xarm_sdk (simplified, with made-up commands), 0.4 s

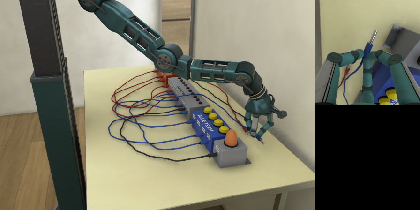R 592 -324 851, 0 0 -100, -98 18 0, 5, tips 0 -17 152, 7 4 149, -5 3 150. Base. Camera 60 -1118 1417, 19 87 -45, 98 -21 -1
arm.set_servo_cartesian([591.9, -324.2, 851.3, 180.0, 0.3, -100.3])
arm.set_gripper_position(27)
arm.move_thumb(0.0, -17.3, 152.3)
arm.move_index(7.4, 4.3, 149.2)
arm.move_middle(-5.3, 3.1, 150.4)
base.move(0.0, 0.0, 0.0)

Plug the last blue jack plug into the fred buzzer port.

arm.set_servo_cartesian([592.1, -324.4, 887.4, 179.9, 0.3, -100.3])
arm.set_gripper_position(52)
arm.move_thumb(0.0, 4.8, 140.2)
arm.move_index(-12.4, -7.1, 134.5)
arm.move_middle(17.3, -10.2, 132.3)
